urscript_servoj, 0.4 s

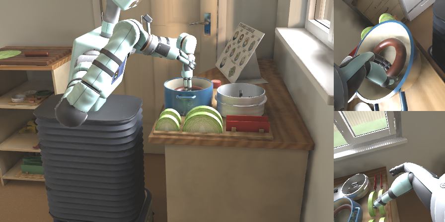R joints 15 78 50 126 -114 97 -123, 442 -329 305, 28 77 -58, 89 -44 -15, 81, tips 13 -10 103, 18 89 104, 3 90 105. L joints 79 50 -49 125 112 -101 43, 422 57 81, -6 23 -97, -26 94 23, 23, tips 13 -22 104, 17 -58 106, 4 -59 106. Torso joints 131. Base. Camera 578 -1464 589, -15 92 -37, 99 15 -3
servoj([0.2644, 1.3569, 0.8680, 2.1942, -1.9954, 1.6975, -2.1475]) # right
rq_move(0) # right
set_thumb([0.013, -0.010, 0.103]) # right
set_index([0.018, 0.089, 0.104]) # right
set_middle([0.003, 0.090, 0.105]) # right
servoj([1.3780, 0.8801, -0.8501, 2.1766, 1.9474, -1.7566, 0.7508]) # left
rq_move(182) # left
set_thumb([0.013, -0.022, 0.104]) # left
set_index([0.017, -0.058, 0.106]) # left
set_middle([0.004, -0.059, 0.106]) # left
set_torso([0.131])
set_base([0.000, 0.000, 0.0000])

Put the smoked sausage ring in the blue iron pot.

servoj([0.2631, 1.3548, 0.8661, 2.1957, -1.9967, 1.6959, -2.1474]) # right
servoj([1.2842, 0.8633, -0.8604, 2.1842, 1.8422, -1.7247, 0.7074]) # left
rq_move(228) # left
set_thumb([0.015, -0.045, 0.096]) # left
set_index([0.017, -0.037, 0.098]) # left
set_middle([0.004, -0.048, 0.102]) # left
set_torso([0.132])
set_base([0.000, 0.000, 0.0003])
